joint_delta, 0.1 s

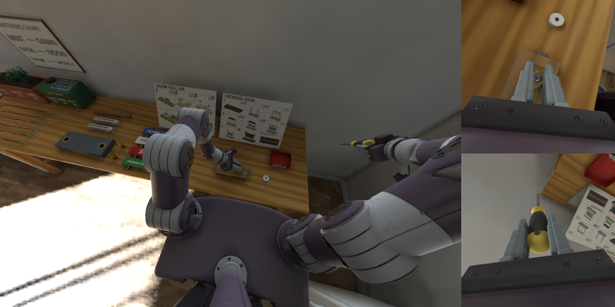R joints 46 1 27 105 61 31 -129, 434 -426 391, 64 -1 -77, -42 83 -36, 31. L joints 2 39 58 78 94 44 6, 402 45 84, 13 -69 -71, -98 -18 -1, 17. Torso joints 779. Base. Camera 9 13 879, 51 11 -86, 20 -98 0

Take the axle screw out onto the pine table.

R500499500500501500499491 L503455556536542507436498 B500500500
